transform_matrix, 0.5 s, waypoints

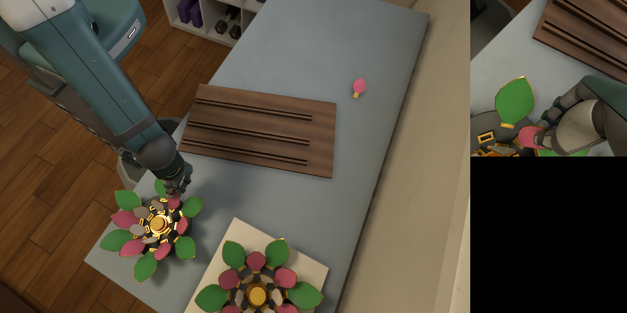R 457 -216 92, -5 -60 -80, 8 79 -60, 0, tips 15 39 124, 21 53 125, 4 53 125. Base. Camera 701 -266 710, -21 32 -92, 89 46 -4
matrix: -0.996 0.077 -0.053 0.457 0.093 0.794 -0.601 -0.216 -0.004 -0.603 -0.798 0.092; gripper: 0.000; thumb: 0.015 0.039 0.124; index: 0.021 0.053 0.125; middle: 0.004 0.053 0.125
base: 0.000 0.000 0.000

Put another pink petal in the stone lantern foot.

matrix: -0.996 0.077 -0.053 0.457 0.093 0.794 -0.601 -0.217 -0.004 -0.603 -0.798 0.091; gripper: 0.014; thumb: 0.015 0.030 0.124; index: 0.021 0.063 0.125; middle: 0.004 0.061 0.125
